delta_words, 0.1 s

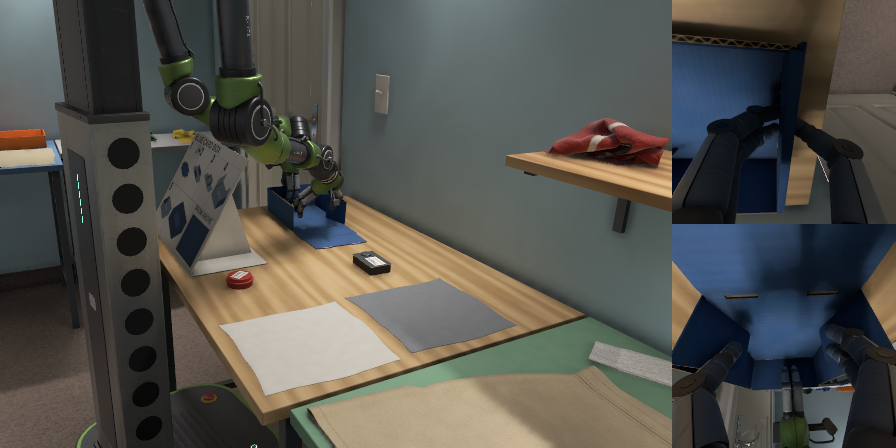R -47 484 1594, -28 82 50, -87 0 -49, 93, tips 0 -56 146, 12 53 147, -12 55 147. L -139 497 1760, -2 100 5, -40 -5 91, 4, tips 0 11 143, 12 -10 145, -12 -10 145. Base. Camera 537, 1 32 95, 100 -3 0

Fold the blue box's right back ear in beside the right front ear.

R up 1 away 1 tipaway 0 close 6t500506500i500496500m500497500 L down 2 near 1 tipaway 0 close 3t500479488i500510497m500510497 B500500500
